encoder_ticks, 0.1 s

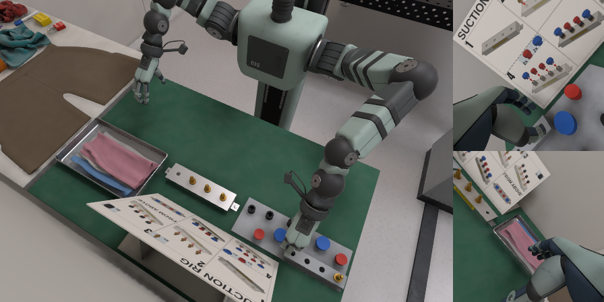R joints 156 56 56 130 72 -7 -21, 430 -247 176, -1 0 -100, 100 1 -1, 81, tips 12 -11 103, 18 88 105, 4 90 105, -11 90 102. L joints 136 40 29 91 36 -6 -39, 603 318 85, 1 0 -100, -100 -2 -1, 28, tips 13 -19 104, 20 -60 106, 6 -59 105, -8 -34 56. Torso joints 618. Base. Camera 832 267 802, -45 -27 -85, -51 86 -1
3824,2686,2681,3523,2871,1971,1812,81,12,-11,103,18,88,105,4,90,105,-11,90,102,3599,2498,2382,3078,2452,1982,1607,28,13,-19,104,20,-60,106,6,-59,105,-8,-34,56,618,0,0,2048

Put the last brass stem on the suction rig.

3824,2686,2681,3523,2871,1971,1812,81,12,-11,103,18,89,104,4,89,105,-11,90,102,3594,2537,2368,3026,2443,1948,1539,28,13,-18,104,20,-59,105,6,-60,105,-8,-34,55,618,0,0,2048
